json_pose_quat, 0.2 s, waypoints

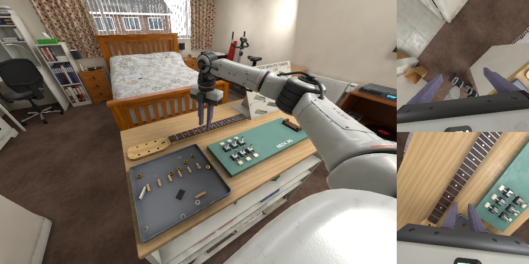R 570 -357 98, 0 1 -100, -93 -37 0, 30. L 439 322 202, 0 0 -100, 74 -68 0, 128. Base. Camera 142 -47 466, 66 -42 -62, -54 -84 0
{"right": {"position": [0.570, -0.357, 0.098], "rotation": [0.001, -0.827, 0.563, 0.004], "gripper": 0.030}, "left": {"position": [0.439, 0.322, 0.202], "rotation": [0.001, -0.915, -0.403, 0.002], "gripper": 0.128}, "base": [0.000, 0.000, 0.000]}

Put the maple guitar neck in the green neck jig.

{"right": {"position": [0.613, -0.348, 0.098], "rotation": [0.002, -0.709, 0.705, -0.001], "gripper": 0.070}}
